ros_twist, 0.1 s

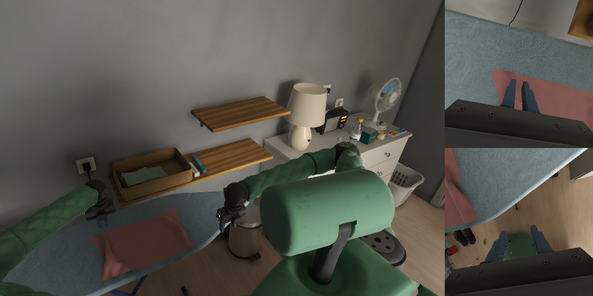R 571 -128 70, 18 0 -98, 0 -100 0, 49. L 850 316 46, 15 0 -99, 0 -100 0, 14. Base. Camera -119 344 975, 72 -45 -53, -50 -86 4

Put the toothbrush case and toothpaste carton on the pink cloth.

right_twist: {linear: {x: 0.000, y: 0.000, z: 0.000}, angular: {x: 0.00, y: 0.00, z: 0.00}}
right_gripper: {position: 0.049}
left_twist: {linear: {x: 0.010, y: -0.187, z: 0.055}, angular: {x: 0.01, y: -0.51, z: 0.00}}
left_gripper: {position: 0.019}
cmd_vel: {linear: {x: 0.000, y: 0.000}, angular: {z: 0.00}}
